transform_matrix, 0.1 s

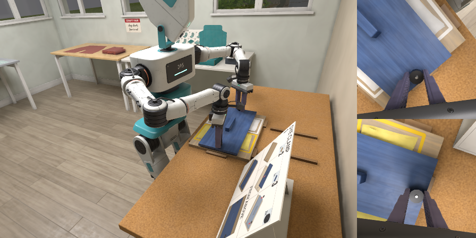R 424 -85 52, 0 0 -100, 35 -94 0, 33. L 355 282 52, 0 0 -100, -92 40 0, 33. Base. Camera 835 -829 679, -57 65 -50, 77 63 -6
right matrix: 0.938 0.345 0.000 0.424 0.345 -0.938 -0.002 -0.085 -0.001 0.001 -1.000 0.052; gripper: 0.033
left matrix: -0.398 -0.917 -0.001 0.355 -0.917 0.398 -0.002 0.282 0.002 0.000 -1.000 0.052; gripper: 0.033
base: 0.000 0.000 0.000

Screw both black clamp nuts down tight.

right matrix: 0.994 -0.110 -0.001 0.424 -0.110 -0.994 -0.001 -0.086 -0.001 0.001 -1.000 0.052; gripper: 0.000
left matrix: -0.766 -0.643 -0.002 0.355 -0.643 0.766 -0.001 0.282 0.002 0.000 -1.000 0.052; gripper: 0.023
